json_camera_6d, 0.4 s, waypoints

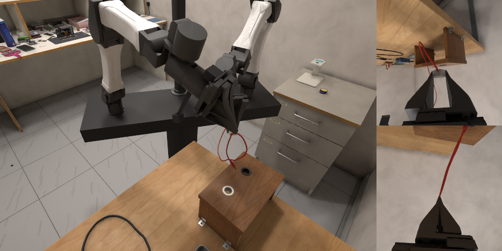R 98 8 463, 75 64 -17, 59 -53 60, 0. L 147 14 711, 6 94 -33, 100 -4 9, 25. Camera 622, 1 -76 -65
{"right": {"position": [0.098, 0.008, 0.463], "rotation": [-0.294, 0.553, 0.780, 0.594, -0.533, 0.602], "gripper": 0.000}, "left": {"position": [0.147, 0.014, 0.711], "rotation": [-0.069, 0.338, 0.939, 0.996, -0.036, 0.086], "gripper": 0.025}}

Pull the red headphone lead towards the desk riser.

{"right": {"position": [0.117, 0.027, 0.441], "rotation": [-0.289, 0.561, 0.776, 0.595, -0.529, 0.605], "gripper": 0.000}, "left": {"position": [0.152, 0.011, 0.704], "rotation": [-0.068, 0.359, 0.931, 0.995, -0.039, 0.088], "gripper": 0.024}}
